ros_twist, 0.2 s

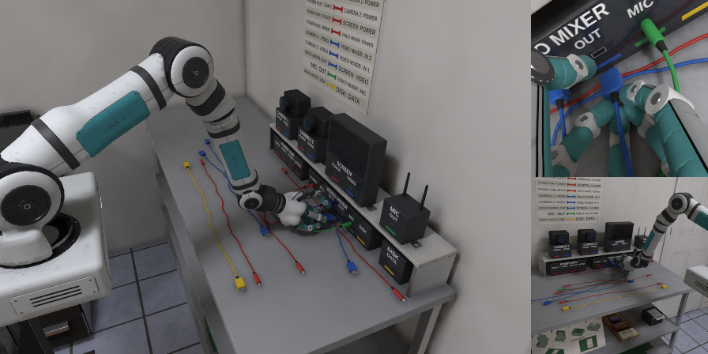R 738 141 36, 85 -10 -52, -53 -12 -84, 27, tips 0 -44 147, 12 -3 148, 7 9 148, -6 9 148, -12 -3 148. Base. Camera 231 -630 755, 33 78 -53, 92 -39 0

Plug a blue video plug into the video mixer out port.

twist: {linear: {x: 0.027, y: -0.006, z: -0.010}, angular: {x: 0.12, y: -0.61, z: 0.11}}
gripper: {position: 0.024}
thumb: {thumb_x: 0.000, thumb_y: 0.000, thumb_z: 0.000}
index: {index_x: 0.000, index_y: 0.000, index_z: 0.000}
middle: {middle_x: 0.000, middle_y: 0.000, middle_z: 0.000}
ring: {ring_x: 0.000, ring_y: 0.000, ring_z: 0.000}
little: {little_x: 0.000, little_y: 0.000, little_z: 0.000}
cmd_vel: {linear: {x: 0.000, y: 0.000}, angular: {z: 0.00}}
